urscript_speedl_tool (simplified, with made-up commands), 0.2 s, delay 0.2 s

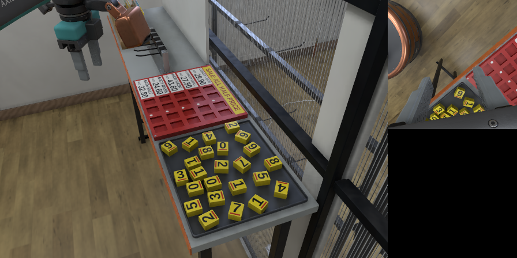R -256 375 669, -1 100 0, 22 0 98, 56. Camera 606, -3 65 76, 100 4 0

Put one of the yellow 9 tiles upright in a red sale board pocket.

speedl(in_tool([-0.169, 0.017, 0.169, 0.02, 0.01, 0.56]), a=5)
rq_move(169)
